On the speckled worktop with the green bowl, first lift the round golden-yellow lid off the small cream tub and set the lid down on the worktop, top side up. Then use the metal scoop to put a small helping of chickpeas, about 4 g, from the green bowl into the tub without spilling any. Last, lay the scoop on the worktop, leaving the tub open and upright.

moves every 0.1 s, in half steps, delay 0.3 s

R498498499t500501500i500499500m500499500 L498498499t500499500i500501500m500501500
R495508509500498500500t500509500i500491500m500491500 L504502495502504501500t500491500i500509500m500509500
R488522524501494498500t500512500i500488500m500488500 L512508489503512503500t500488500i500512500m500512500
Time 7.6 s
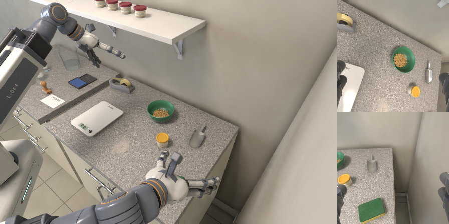C542 R515612322551551569581499441126t500425646i512574647m488574647e461585273 L440600444552581528583458464126t500575645i512426647m488426647e399562406

R481542546504490498500t500511499i500489499m500489499 L521518481503520505500t500489500i500511500m500511500
R473560565506486499500t500508499i500490499m500490499 L531528474505528509500t500492500i500511500m500511500
R471572577507484498500t500506500i500489500m500489500 L537534471507534511500t500494500i500511500m500511500
R469574580507484498500t500506500i500488500m500488500 L538534469507536511500t500494500i500511500m500511500
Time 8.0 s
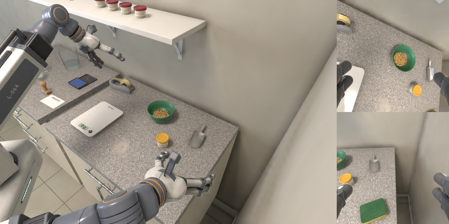C542 R513617327549550571583499444108t500437646i512562647m488562647e460590275 L442602442553581525581460457109t500564646i512438647m488438647e401563406

R467574579505484497500t500506500i500488500m500488500 L536534468505536509500t500494500i500510500m500510500
R467574579504484498500t500507500i500495500m500495500 L536534468508534509500t500493500i500504500m500504500
R469574580506484499500t500508500i500496500m500496500 L536532468508534509500t500492500i500503500m500503500
R469574580507482498500t500508500 L536532468507536511500t500500499i500503500m500503500
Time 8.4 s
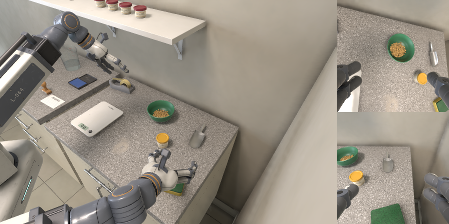C542 R507632343541546579589500454086t500445646i512548647m488548647e459603285 L450609436552584516571469437088t500556646i512451647m488451647e408567406

R467574579507482498500i500491500m500491500 L538532469507536511500t500489500i500513499m500513499
R468574577505484497500t500501500i500499500m500499500 L538534469507534511500t500497500i500501500m500501500
R470574579505484497500t500501500i500498500m500498500 L538534469507534511500t500491500i500504500m500504500
R469574580506482499500t500501500i500503500m500503500 L536534468505534509500t500502499i500494500m500494500
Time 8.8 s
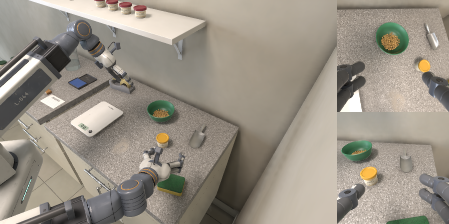C542 R500648360532542585594500465073t500453646i512543647m488543647e459618296 L458617430548587508555477419076t500550646i512456647m488456647e415572405

R472564570506484499500 L536532468507536508500i500496500m500496500
R477548554504488498500t500501500 L536532468508536509500t500503500
R486528530 L539532467507534511500
R493512512 L539534467507534511500
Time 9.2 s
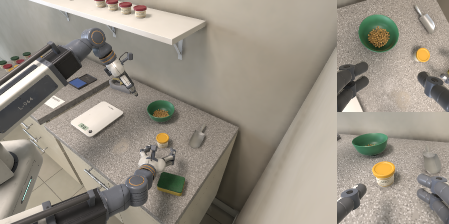C542 R494663377522539590597500476072t500454646i512543647m488543647e461632308 L466625423543590501534484407074t500546645i512456647m488456647e424576404

L538534469507534511500
L536532468508536509500
L538532466507536508500
L538532466507534511500
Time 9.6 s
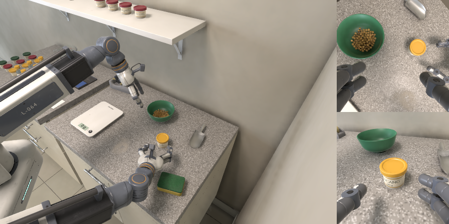C542 R492667381520538590598500478072t500454646i512544647m488544647e461636311 L474632417536593496511491401076t500547646i512454647m488454647e435580402

L538534469507534511500
L538532469507534511500
L536534468507536511500
L538532466508536509500
